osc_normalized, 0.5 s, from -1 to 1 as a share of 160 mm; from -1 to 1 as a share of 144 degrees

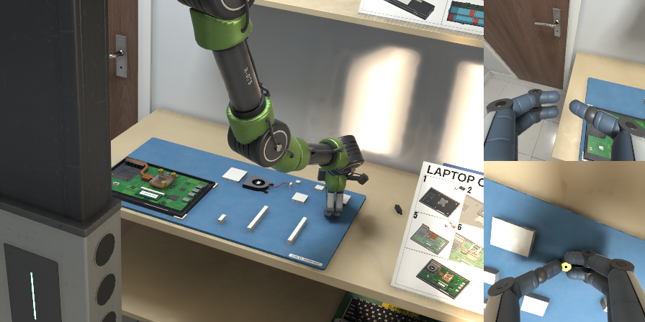R 586 -362 859, 4 2 -100, -90 -44 -5, 3, tips 0 -12 130, 12 9 131, -12 9 131. L 461 370 1152, 71 15 -68, 18 -98 -2, 12, tips 0 15 129, 12 -14 130, -12 -14 131. Base. Camera -997 -737 1854, 82 33 -47, 41 -91 7

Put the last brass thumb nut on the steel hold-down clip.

[-0.039, 0.134, 0.176, -0.008, -0.024, 0.022, 1.00, 0.000, 0.008, -0.006, 0.000, -0.007, -0.005, 0.000, -0.007, 0.001, 0.000, 0.000, 0.000, 0.000, 0.000, 0.000, 0.80, 0.000, 0.000, 0.000, 0.000, 0.000, 0.000, 0.000, 0.000, 0.000, 0.000, 0.000, 0.000]
